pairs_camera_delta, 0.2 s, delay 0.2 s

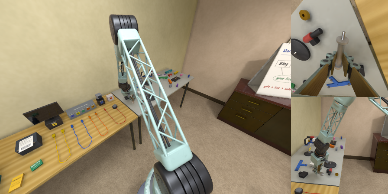R -155 20 1191, 15 45 88, -98 21 6, 20. Camera 812, 0 -79 -61

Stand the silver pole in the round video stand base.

position x=+25 y=-18 z=+1 rotation rx=-6.1 ry=-2.7 rz=-14.2 grip=-20
